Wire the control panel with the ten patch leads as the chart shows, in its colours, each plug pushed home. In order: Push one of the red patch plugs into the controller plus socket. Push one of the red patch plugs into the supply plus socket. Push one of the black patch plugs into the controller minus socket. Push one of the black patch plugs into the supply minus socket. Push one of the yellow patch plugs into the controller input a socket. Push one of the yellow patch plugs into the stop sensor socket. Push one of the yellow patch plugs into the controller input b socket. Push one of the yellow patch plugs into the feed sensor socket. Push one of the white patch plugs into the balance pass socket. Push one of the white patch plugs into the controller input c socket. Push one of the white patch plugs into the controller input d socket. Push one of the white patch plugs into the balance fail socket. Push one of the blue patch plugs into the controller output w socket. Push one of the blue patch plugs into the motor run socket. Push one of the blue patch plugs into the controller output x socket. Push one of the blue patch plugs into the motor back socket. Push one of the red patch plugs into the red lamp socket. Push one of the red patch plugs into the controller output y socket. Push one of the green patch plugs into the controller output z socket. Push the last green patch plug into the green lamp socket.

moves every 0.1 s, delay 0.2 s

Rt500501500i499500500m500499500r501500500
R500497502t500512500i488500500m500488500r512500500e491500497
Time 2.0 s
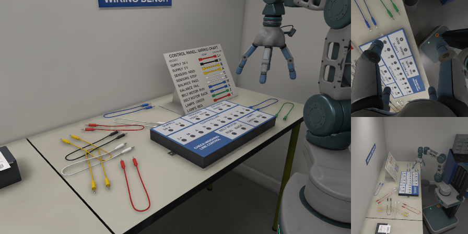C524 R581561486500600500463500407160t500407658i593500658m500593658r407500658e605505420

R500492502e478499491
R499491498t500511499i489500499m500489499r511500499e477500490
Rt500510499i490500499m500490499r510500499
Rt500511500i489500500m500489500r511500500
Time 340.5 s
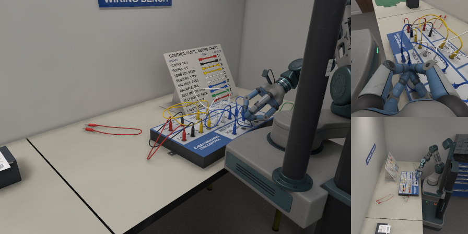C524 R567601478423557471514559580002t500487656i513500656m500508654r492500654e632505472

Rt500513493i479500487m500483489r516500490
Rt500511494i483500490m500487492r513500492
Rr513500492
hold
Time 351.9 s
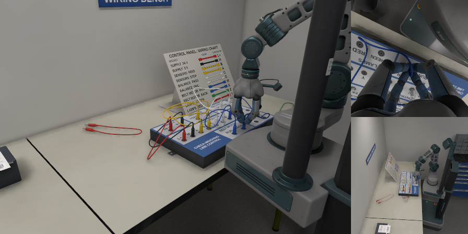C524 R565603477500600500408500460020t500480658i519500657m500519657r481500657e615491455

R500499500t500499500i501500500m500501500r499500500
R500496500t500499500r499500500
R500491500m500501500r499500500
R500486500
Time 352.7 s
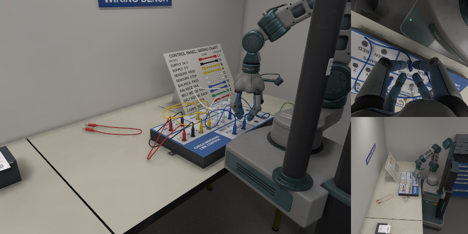C524 R565595477500600500408500460028t500477658i524500658m500524658r476500658e622490452

R491462502500500501500t500501499i498500499m500498499r502500499
R477459504500499502500t500506498i490500496m500490496r510500496
R461459507500498504500t500511495i483500491m500483491r517500491
R446469510501497505500t500514494i479500489m500480489r520500489
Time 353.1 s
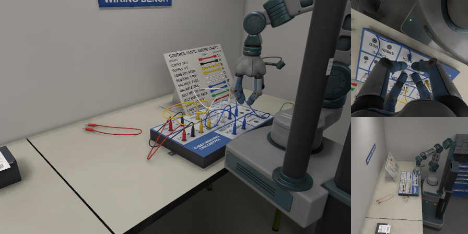C524 R562579477499600501408499460021t500479656i519500656m500519656r481500656e626491451

R436481511501497506500t500495502i506500503m500507503r494500503
R431489510501497507500t500492505i511500506m500510506r489500506
R431493510501497507500t500492504i511500505
R432494510502497508500m500505503
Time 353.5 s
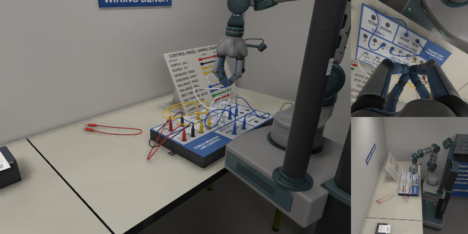C524 R539567481491600501410492457010t500484654i512500653m500513653r488500653e610491460

R432495511502497509500
R432497511502497509500e453511513
R431500511502497509500
R432504511503496509500
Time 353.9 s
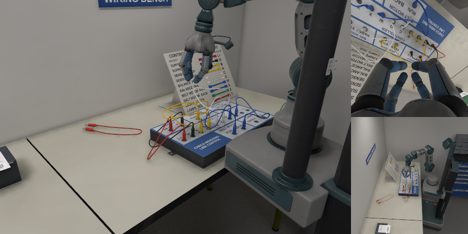C524 R509564486481598502414484452022t500479657i521500657m500520658r480500657e589493468

R432507511503496510500
R432511512502497510500
R434515513502497509500
R434519513503497509500
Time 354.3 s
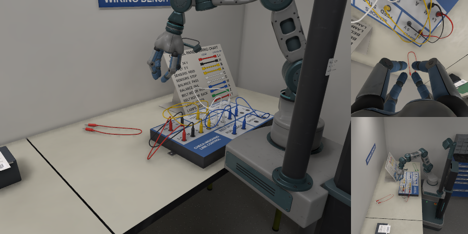C524 R480566490469595504419476447023t500479657i521500657m500521658r479500657e568500473

R434522513503497509500
R436524513503497509500
R436526513503498509500e455532508
R436526513503498508500
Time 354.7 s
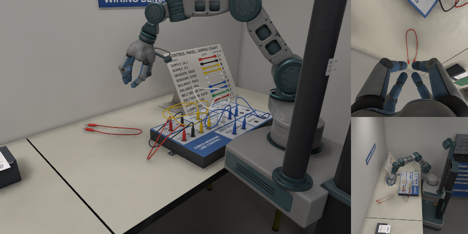C524 R452574496459591505424469443023t500479657i521500657m500521658r479500657e547509478

R438528513503498508500
R440534513503498508500
R449539511502498506500
R468540507502499504500
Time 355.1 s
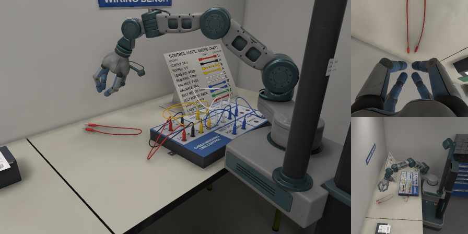C524 R425586502449586507430463439023t500479657i521500657m500521658r479500657e526524481

R487536503501500503500
R498522501
R500510500
hold
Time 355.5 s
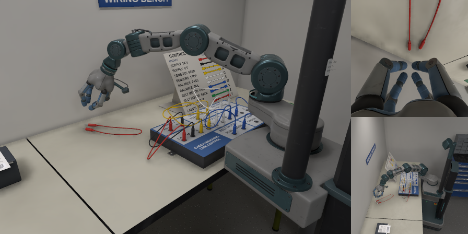C524 R414601504446584507432461438023t500479657i521500657m500521658r479500657e518534482

hold
hold
hold
R500502500500500502500
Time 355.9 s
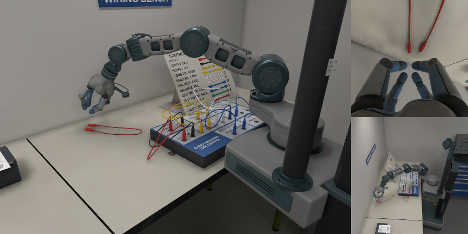C524 R414602504445583507432461438023t500479657i521500657m500521658r479500657e518534482

R502514500501500508500
R503527500502499515500e522514503
R503533500502499519500e522523504
R503532500502500518500
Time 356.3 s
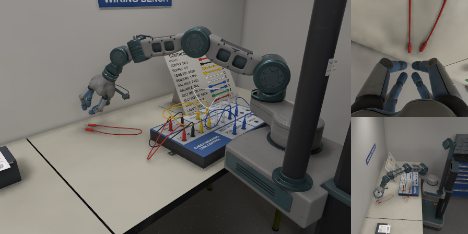C524 R414606504439579508436457437023t500479657i521500657m500521658r479500657e522536483

R502525499501500512500
R501516499
R500508500
hold
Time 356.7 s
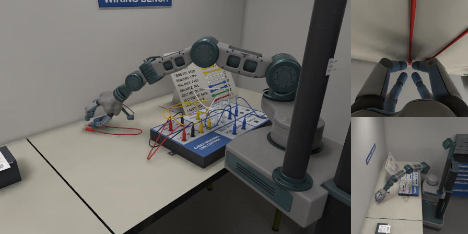C524 R414617504424564510446446436023t500479657i521500657m500521658r479500657e527544484

hold
hold
R500503499t500499501i501500501
R500504499
hold
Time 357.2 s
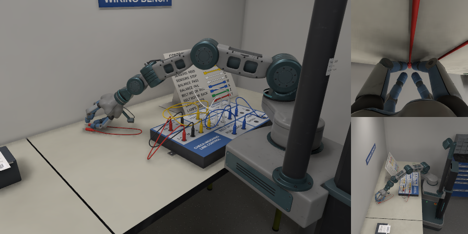C524 R414618504423564509447445435022t500480657i520500657m500521658r479500657e527544484

Ri496500501m500495500r505500500
Rt500499500
Rt500499500i499500500m500499500r501500500
R500504499t500510495i485500491m500486491r514500491
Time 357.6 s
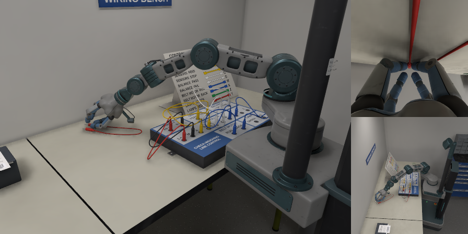C524 R414618504423564510447445435018t500481657i518500658m500518658r482500658e527544484

Rt500519489i472500480m500473481r527500481
Rt500524485i465500473m500466474r533500475
Rt500524485i465500473r528500478
Rm500472478
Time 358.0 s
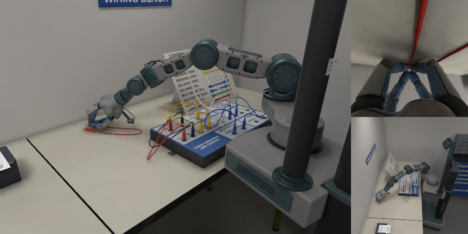C524 R414619504423564510447445435004t500486654i513500654m500509652r491500652e527545484

hold
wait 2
R500499499
R500496499
R500490499t500520488i470500477m500475481r525500481
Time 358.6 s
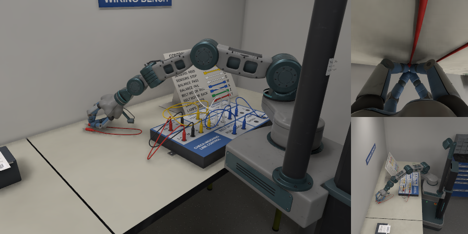C524 R414619504424564509447445436004t500486654i513500654m500509652r492500652e527544484

R501485500t500515492i476500484m500481487r518500488
R501483500t500509496i484500491m500489494r511500494
R500483500t500507497i487500493m500491496r508500496
R499490500m500491495
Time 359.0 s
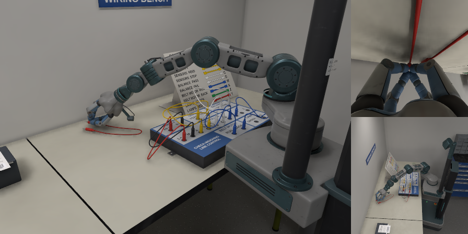C524 R414614504424564509446445436004t500486654i513500654m500509652r491500652e528541483

R500496501t500508496
hold
hold
R503489498496505501500
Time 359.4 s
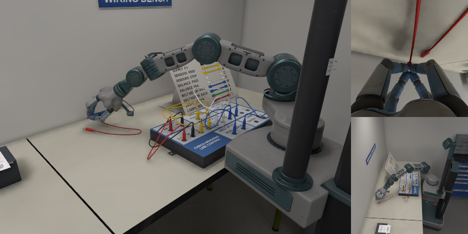C524 R414610504424564509446445436006t500485655i513500654m500510653r490500653e528539483

R506476496491511502500
R510463494486517502500t500510495i485500491m500488492r511500493
R512456493482521503500t500512494i481500488m500484490r515500490e518473487
R512452493481523504500t500515492i477500485m500481487r519500487e518475486
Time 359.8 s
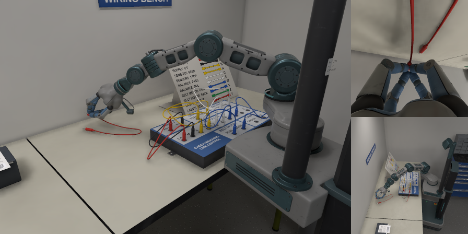C524 R416604503424563512441439447006t500485655i513500655m500510653r490500653e532533481

R513451493481523505500t500517489i474500481m500477483r522500484
R513451492481523506500t500520487i470500478m500474480r525500481
R513452492480523506500t500522485i467500474m500471477r528500478
R514451492480523507500
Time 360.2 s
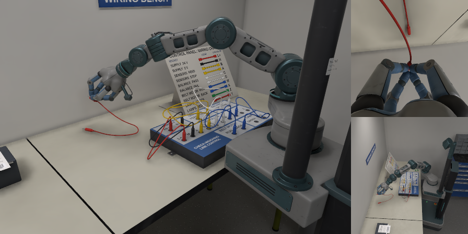C524 R422583500424562520435425487005t500485655i512500654m500509653r491500652e540522475

R515452491480522508500
R517453491480521509500
R518453492480521510500
R518453491480521510500e520487489
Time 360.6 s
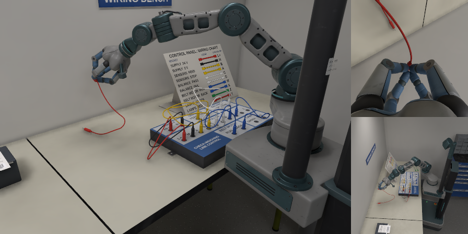C524 R428563497425561526447421531005t500485655i512500654m500509653r492500652e549512470

R519454490480520510500
R520454490479519511500
R520454490479519512500
R520454491479519512500
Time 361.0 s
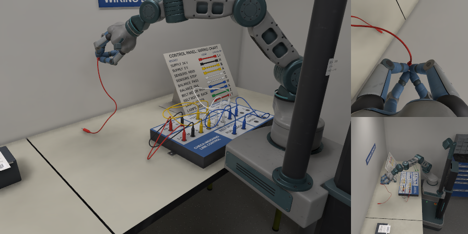C524 R436542493424557531474430566005t500485655i512500654m500509653r492500652e558505466

R520455490479518512500
R521455490479517513500
R521455491479517513500
R522455492479518513500
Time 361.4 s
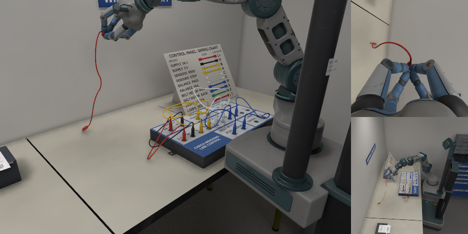C524 R445523489423553534506453588005t500485655i512500654m500509653r492500652e566500463

R523456493480518514500
R526457496480518514500
R530459499481517514500
R533463505483518515500
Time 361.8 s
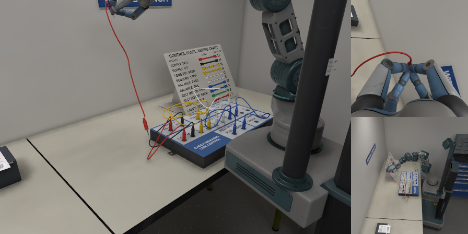C524 R455503486421548539536486592005t500485655i512500654m500509653r492500652e570496460

R537466510484518516500e513497495
R541469515486518516500
R545471519488517516500
R546474522489516516500
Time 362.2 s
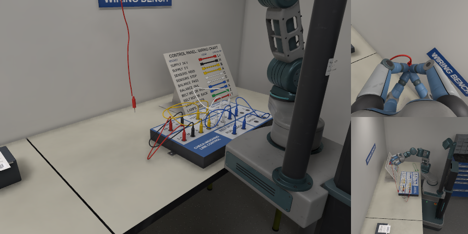C524 R470487488422541547558520579005t500485655i512500654m500509653r492500652e577494459

R547477525490516517500
R548480527491515516500
R550482528492514515500
R552485531493513512500
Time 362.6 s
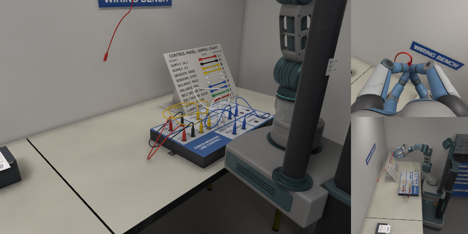C524 R490476498425531559566547559005t500485655i512500654m500509653r492500652e592492461

R554490535495512510500e544497502
R555495538497511507500t500521487i471500478m500474480r525500481
R556498539498510504500t500516491i478500485m500481487r518500488
R555500540498510502500t500510495i485500491m500488493r510500494
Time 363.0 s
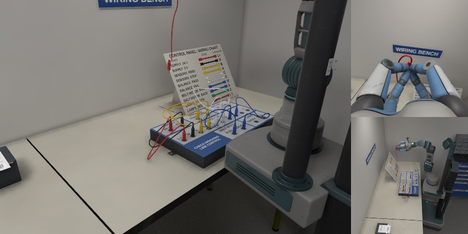C524 R513471513433524570566563541005t500485655i512500654m500509653r492500652e611490462

R555502541498510501500
R555502539499509501500m500488493
R553502539500509502500t500514492i479500486m500482488r517500488e528508476
R551503537500508502500t500517490i475500483m500478485r521500485e518506456
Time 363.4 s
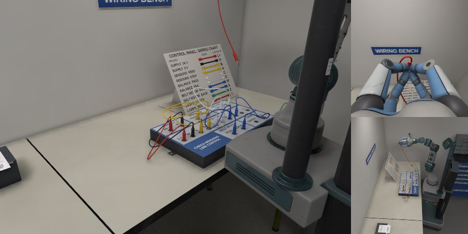C524 R537471530443523579568567530006t500485655i512500654m500510653r491500653e627493460

R551505534500508501500t500520488i472500479m500475481r524500482e506501449
R552508532500506501500t500522486i469500476m500472478r527500479
R553512533499504501500t500523485i467500474m500471476r528500477
R557517533498503500500
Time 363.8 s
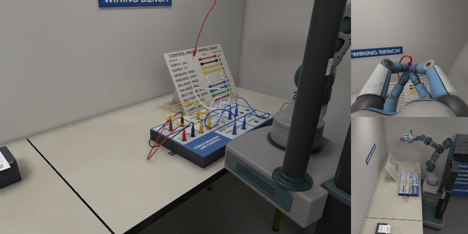C524 R560472546452522585570568521005t500485655i512500654m500509653r491500652e630493442

R560520532497501499500
R561522530497499499500
R562525529497499499500
R561528528496499499500
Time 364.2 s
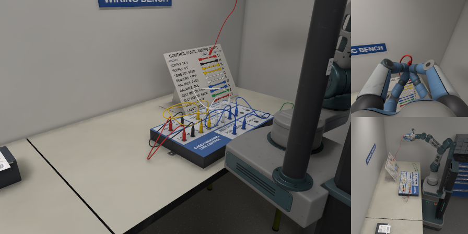C524 R584480560456526586572568516005t500485655i511500654m500509653r492500652e627490441

R558532527496499498500t500521486i470500477m500473479r525500480
R552540524495498497500t500519489i474500481m500477483r522500484
R542549518494499497500t500515492i480500486m500483488r516500489
R530558512494499497500t500517490i476500483m500479485r520500486e516508511
